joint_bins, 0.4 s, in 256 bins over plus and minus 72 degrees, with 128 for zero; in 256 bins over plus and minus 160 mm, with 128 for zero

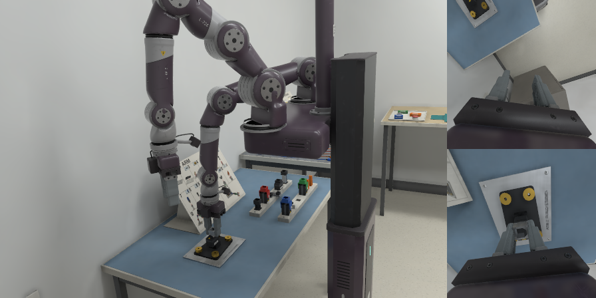R joints -45 98 -6 79 -1 9 -44, 334 86 75, 0 -1 -100, -100 0 0, 28. L joints 52 35 2 135 2 8 -3, 234 413 373, 0 -1 -100, -78 62 -1, 48. Torso joints 902. Base. Camera -364 1106 762, 50 -82 -29, -86 -50 -8

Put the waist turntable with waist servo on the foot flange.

128 130 128 126 126 128 131 48 128 128 128 128 128 129 128 131 127 128 128 128
